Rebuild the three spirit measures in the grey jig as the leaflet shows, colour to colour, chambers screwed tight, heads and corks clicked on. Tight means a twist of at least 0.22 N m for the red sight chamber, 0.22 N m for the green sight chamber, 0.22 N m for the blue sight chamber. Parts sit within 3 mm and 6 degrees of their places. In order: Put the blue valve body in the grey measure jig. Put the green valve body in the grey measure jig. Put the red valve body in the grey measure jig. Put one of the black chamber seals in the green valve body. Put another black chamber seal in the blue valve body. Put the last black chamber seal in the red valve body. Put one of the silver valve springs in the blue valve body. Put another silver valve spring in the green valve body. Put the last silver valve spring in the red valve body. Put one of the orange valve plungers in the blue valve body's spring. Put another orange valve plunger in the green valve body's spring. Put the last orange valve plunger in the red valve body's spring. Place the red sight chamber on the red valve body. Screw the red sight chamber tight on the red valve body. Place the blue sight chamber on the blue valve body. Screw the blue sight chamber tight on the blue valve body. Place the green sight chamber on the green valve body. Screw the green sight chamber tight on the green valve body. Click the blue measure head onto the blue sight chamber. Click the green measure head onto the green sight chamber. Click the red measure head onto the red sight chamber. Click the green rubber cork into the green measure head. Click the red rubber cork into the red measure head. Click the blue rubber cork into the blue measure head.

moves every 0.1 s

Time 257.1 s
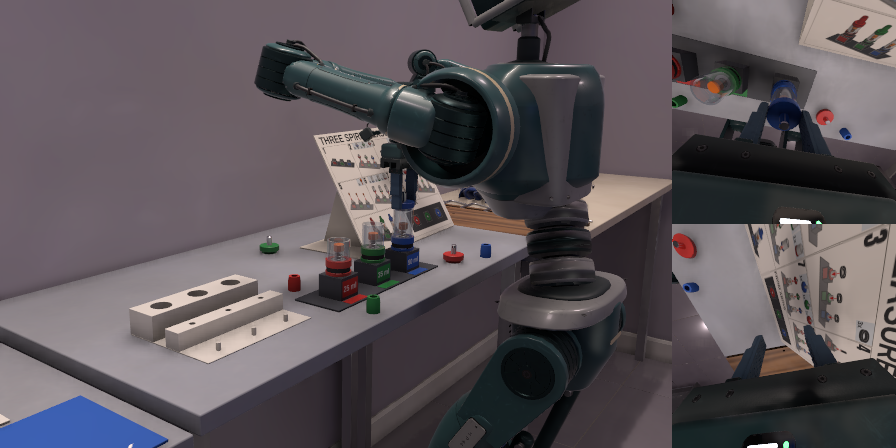C513 R550553669500600500420500560054e620522670 L531571587500600500560500580044e475504540

hold
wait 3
L500500500500500500515
L500500500500500500514
hold
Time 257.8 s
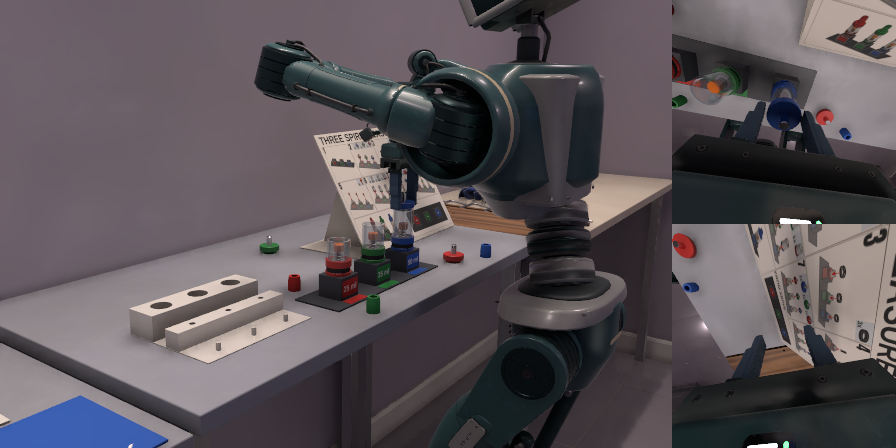C513 R550553669500600500420500560054e620522670 L531571587500600500560500580050e475504540

hold
hold
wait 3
L500493500
L500486500
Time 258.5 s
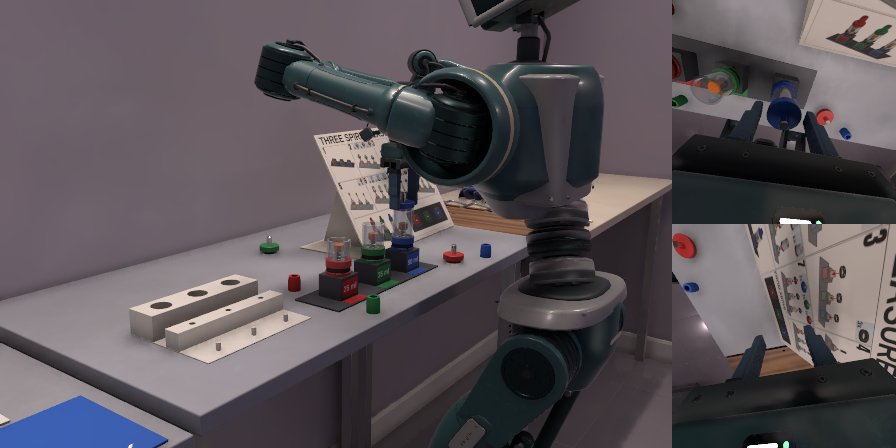C513 R550553669500600500420500560054e620522670 L531571587500600500560500580058e475504539

L500477500
L497474500500500500504
L482480498
L466490494
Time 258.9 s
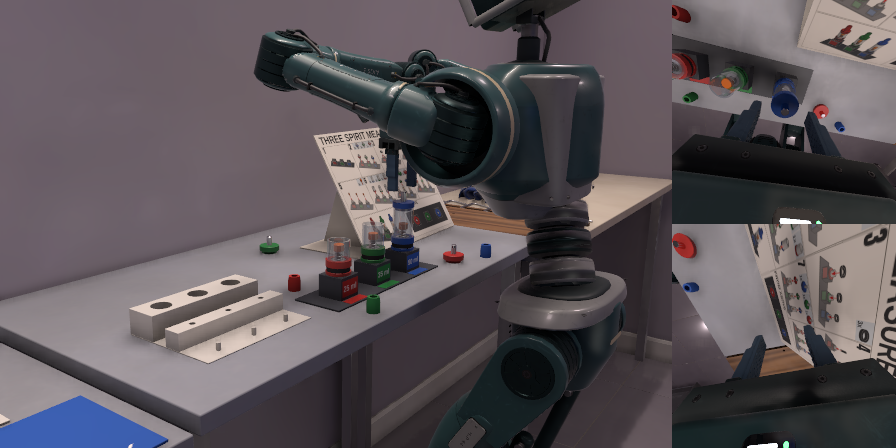C513 R550553669500600500420500560054e620522670 L530562587500600501561500580062e474500536

L455503492
L451511492
L448516495e486513467
L448516498
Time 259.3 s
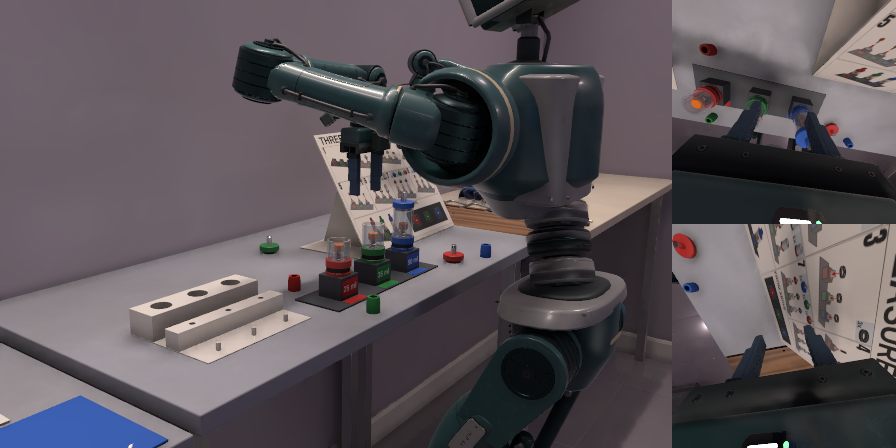C513 R550553669500600500420500560054e621522670 L511564584500600501560500580062e467505521

L449514503
L449511509
L450509517
L452506523
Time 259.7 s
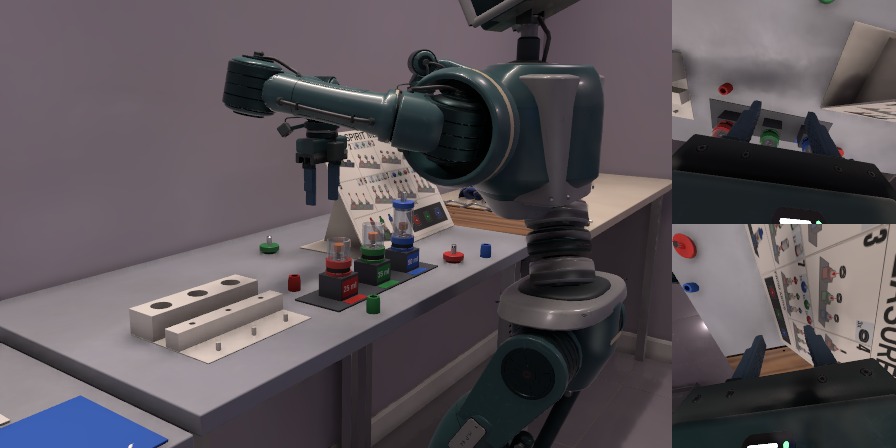C513 R550553669500600501420500560054e621522670 L487569587500600500560500580062e464510516

L456504529
L458503534e506502527
L461506538
L465509539
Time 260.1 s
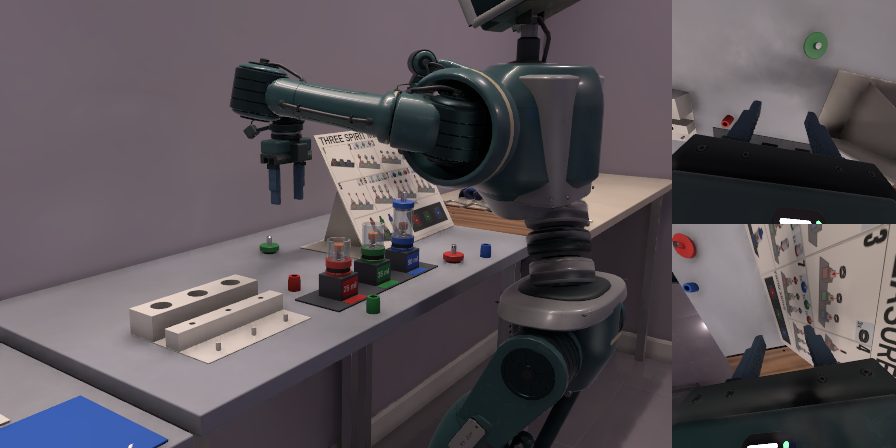C513 R550553669500600501420500560054e620522670 L471571598500600500560500580062e467512526

L473517539
L480523540
L488527534
L493529527
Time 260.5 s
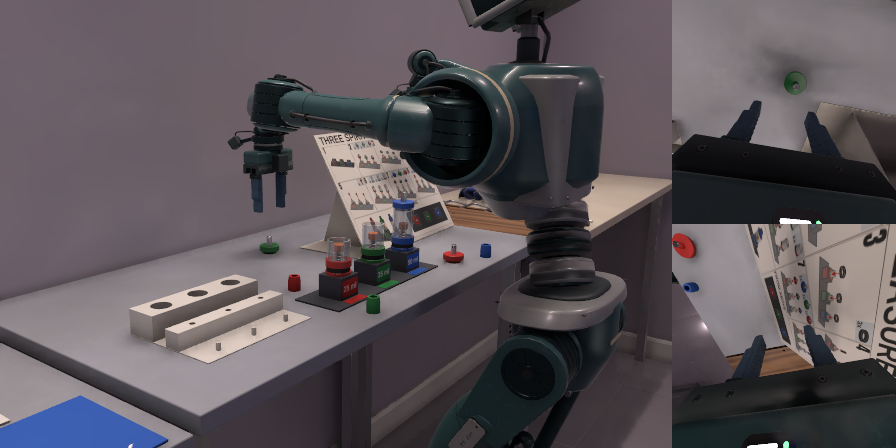C513 R550553669500600501420500560054e620522670 L459580615500600499560500580062e473519542

L496527518
L499524511
L500518506
L501512503
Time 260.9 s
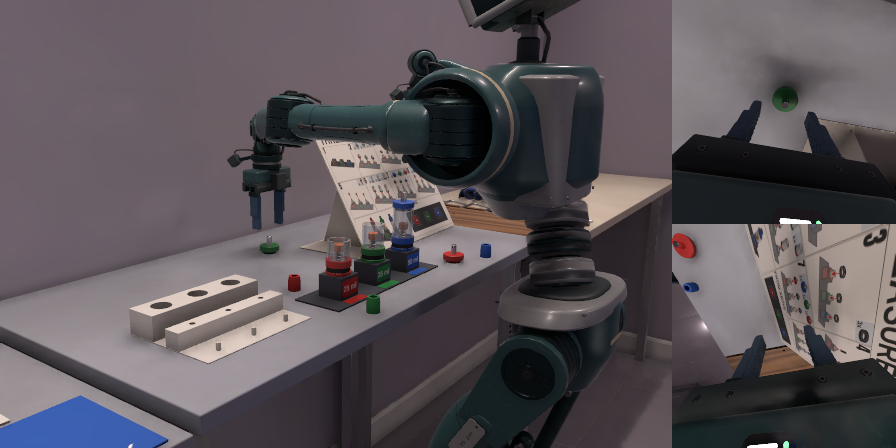C513 R550553669500600501420500560054e620522670 L458590620500600500560501580062e477526548

L500506501
L500502501
hold
hold
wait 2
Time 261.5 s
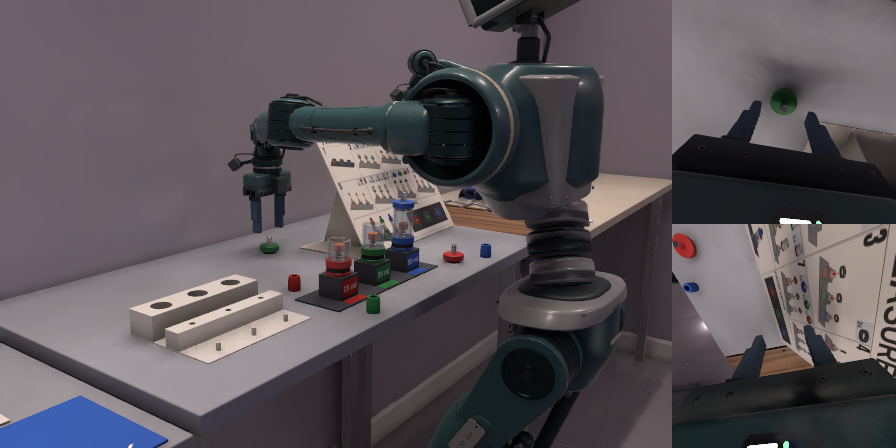C513 R550553669500600500420500560054e620522670 L458592621499600500560500580062e477526549

hold
L500509500
L501518500
L501523499
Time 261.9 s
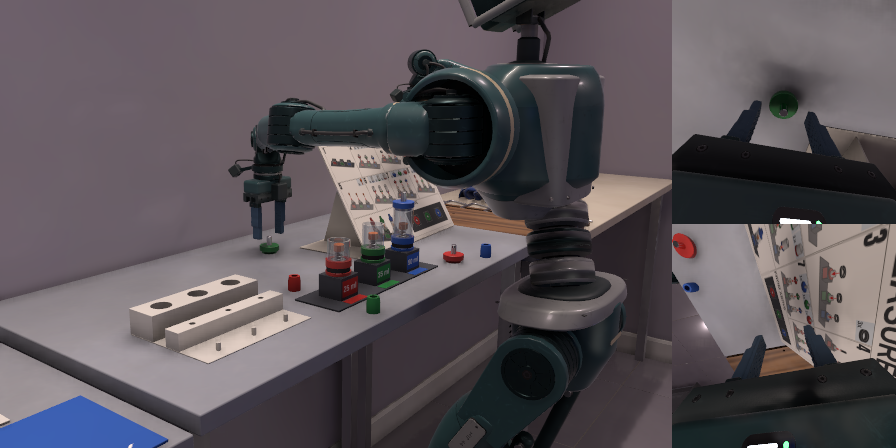C513 R550553669500600500420500560054e620522670 L459597621500600500560500580062e478528549

L501522500
L501518500
L501513500
L500506500
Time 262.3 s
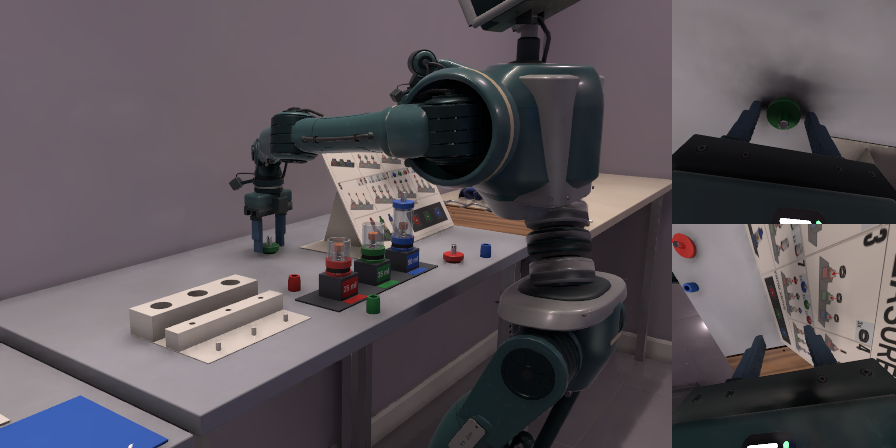C513 R550553669500600500420500560054e620522670 L459603620499600500560500580062e478532550

hold
hold
L500500500500500500460
L500500500500500500460
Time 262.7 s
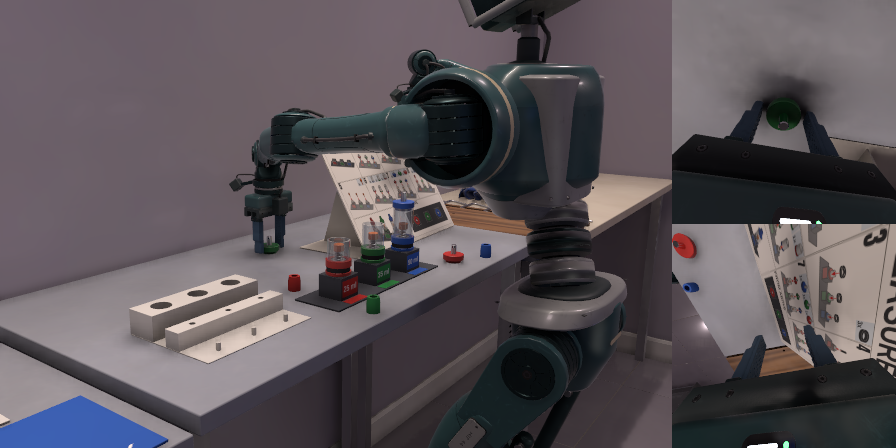C513 R550553669500600500420500560054e620522670 L459604620499600500560500580053e478533550

L500500500500500500460
L500500500500500500460
L500500500500500500490
L500500500500500500490
L500500500500500500490
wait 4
L500494500
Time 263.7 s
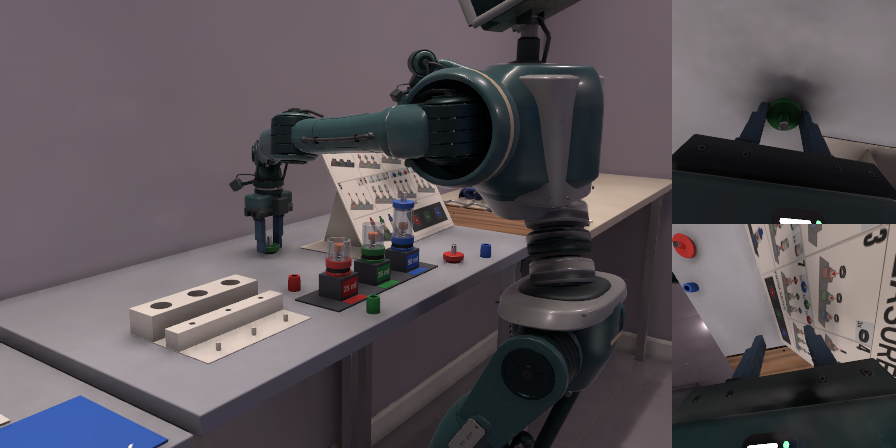C513 R550553669500600500420500560054e620522670 L459604620499600500560500580043e478533550

L500488499
L502483497
L504482493
L507479487
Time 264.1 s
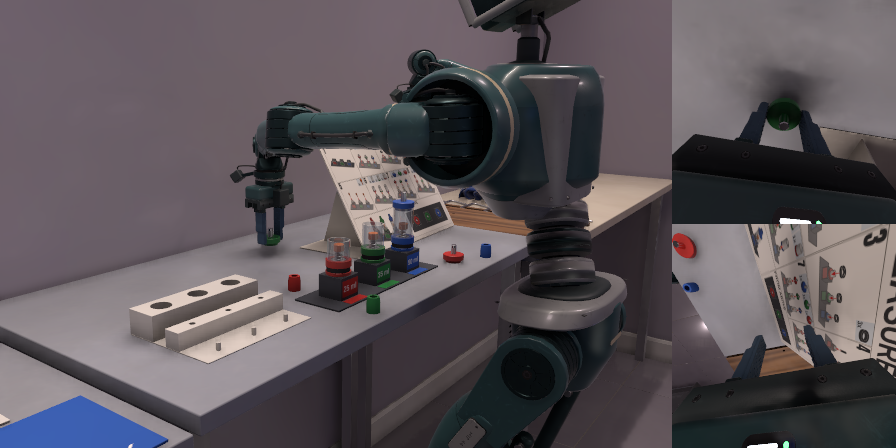C513 R550553669500600500420500560054e620522670 L460598619499600500560500580043e476529547

L510478483
L511479482
L510481483
L508485485
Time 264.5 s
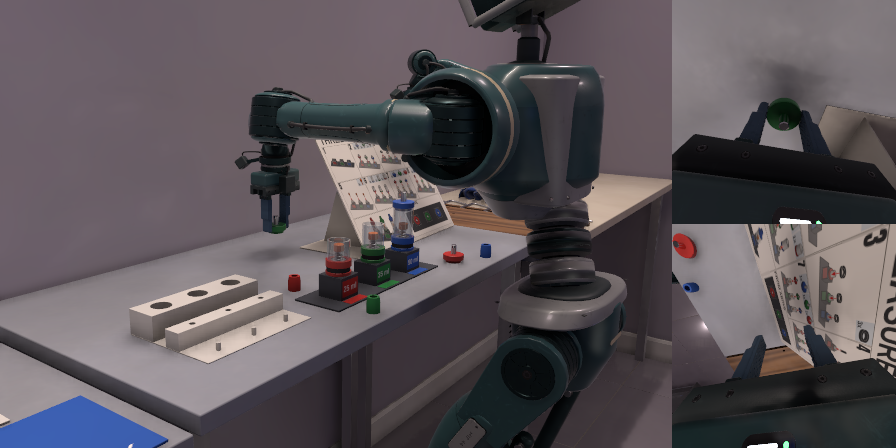C513 R550553669500600500420500560054e620522670 L464589612499600500560500580043e471523538

L506488488
L505493493
L503495496
hold
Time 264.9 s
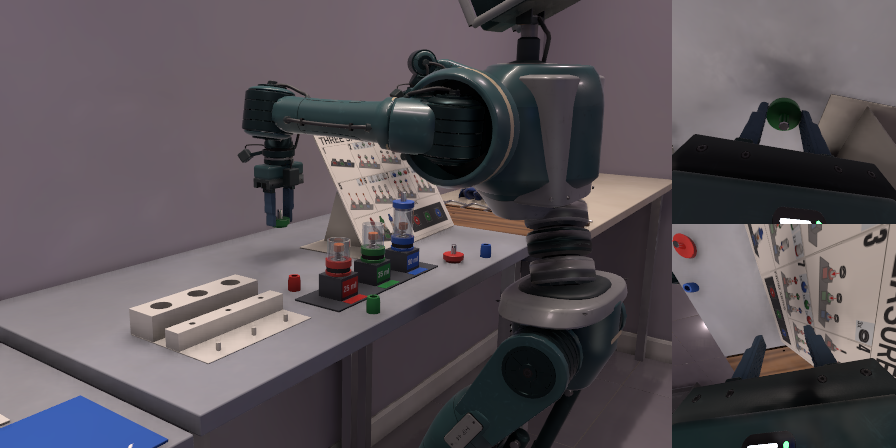C513 R550553669500600500420500560054e620522670 L466585609499600500560500580043e469521534

hold
hold
hold
B494504500
B483512500
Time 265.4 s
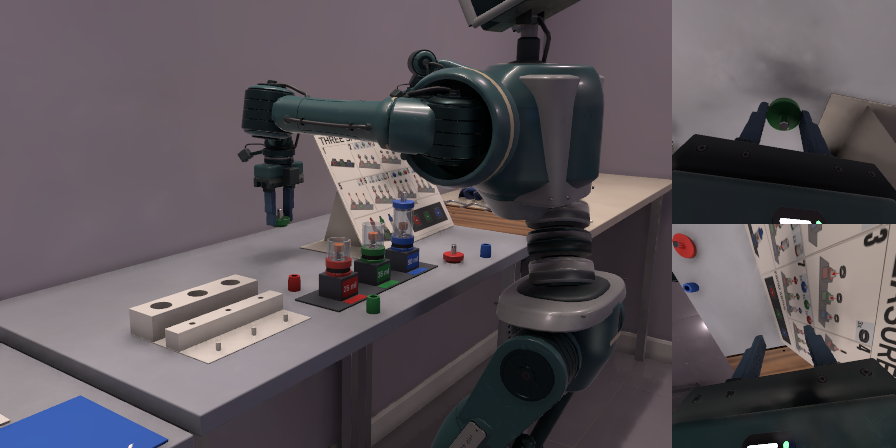C513 R550553669500600500420500560054e621522670 L466585608500600500560500580043e469520533

B471521499
B462527499
B456531499
B455532500
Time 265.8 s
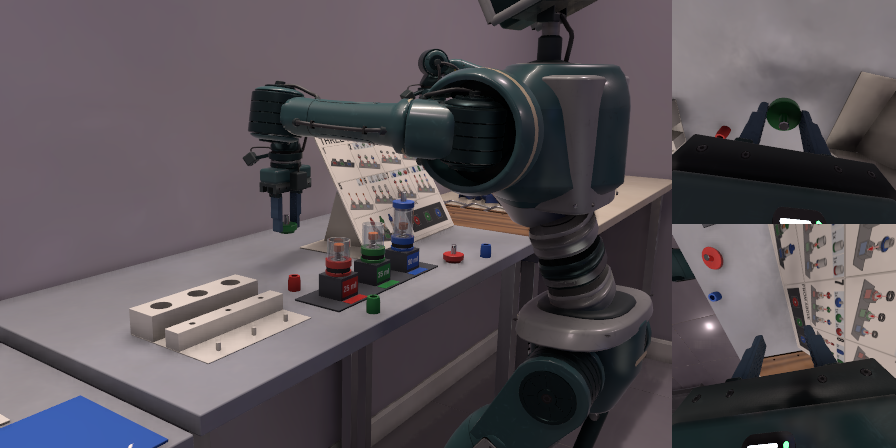C513 R555553651500600500420500560054e626522653 L471585591499600500561500580043e474521517

B458530499
B464525499
B474519499
B486510500
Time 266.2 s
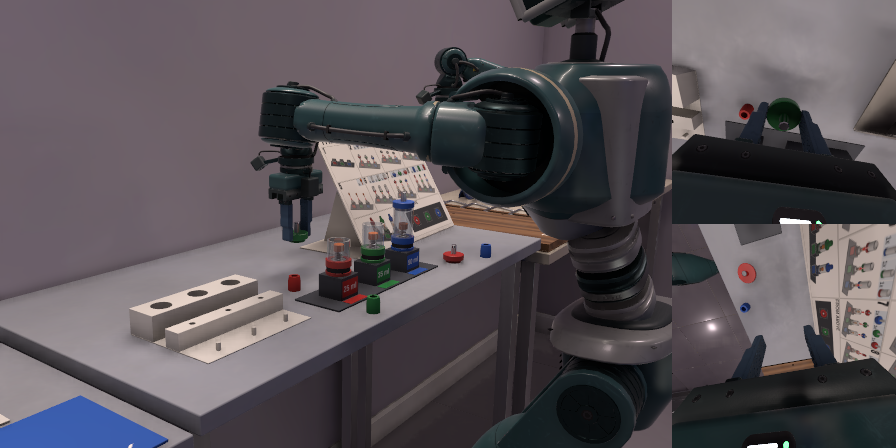C513 R562553633500600501420499560054e632522635 L477585573499600500561500579043e480520499

hold
hold
hold
hold
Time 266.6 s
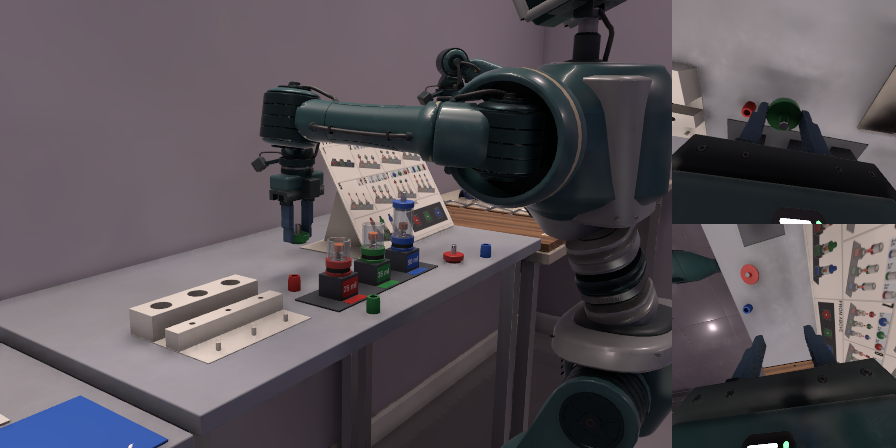C513 R562553632500600500420500560054e632522633 L478585572499600500561500579043e480520498

hold
hold
hold
L503491499
L509482498
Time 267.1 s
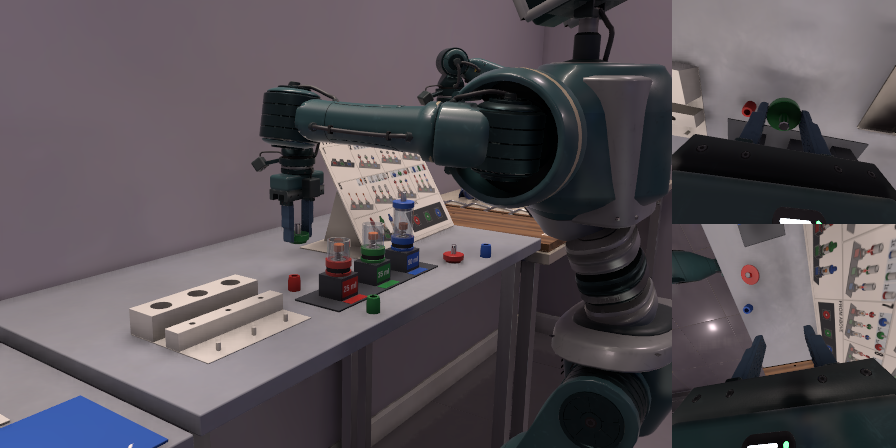C513 R562553632500600500420500560054e632522633 L478584572500600500561500579043e480520497

L519476496
L530476494
L539478492
L545480491
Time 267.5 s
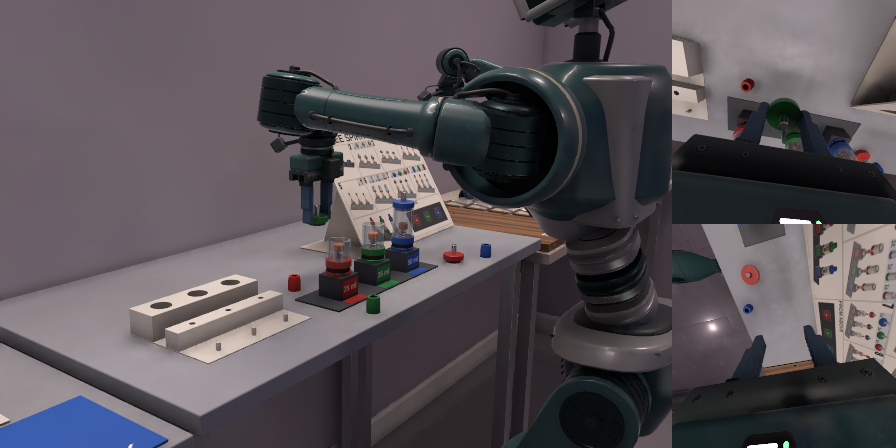C513 R562553632500600500420500560054e632522633 L489574570499600500561500579043e480514495

L545484491
L543487491
L537491492
L531495494
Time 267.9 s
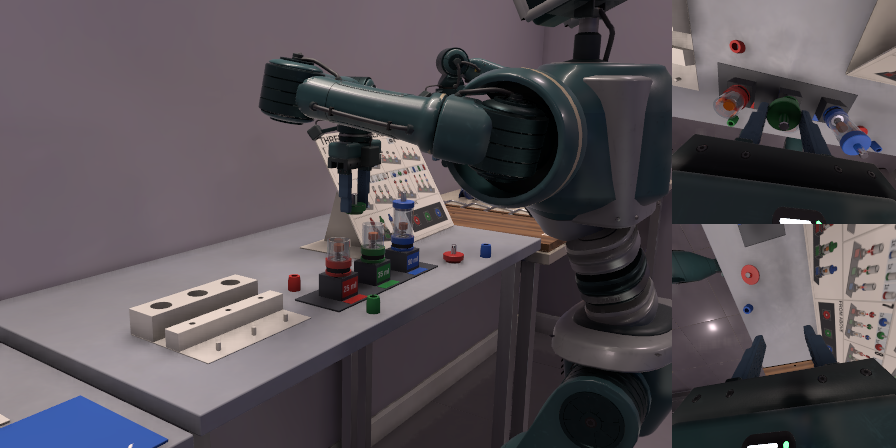C513 R562553632500600500420500560054e632522633 L507569566499600501561500579043e481510496

L523501495
L516505497
L509506498
L504505499
